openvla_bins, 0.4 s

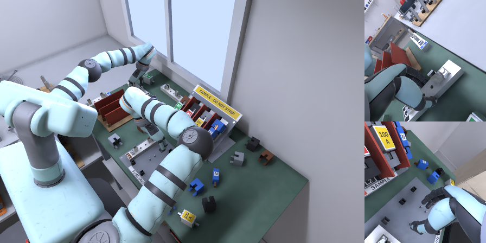R -92 81 874, -4 52 85, 66 65 -37, 41, tips 13 12 105, 18 66 105, 3 66 105. L -226 -169 1183, 9 60 80, 73 -58 36, 26, tips 13 -20 104, 17 -59 105, 3 -59 105. Base. Camera 803, 0 -66 -76

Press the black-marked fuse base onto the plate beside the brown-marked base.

201 132 100 141 138 120 130 128 128 128 128 128 128 128 128 128 134 116 91 131 147 147 37 128 128 128 128 129 128 128 129 128 128 128 128
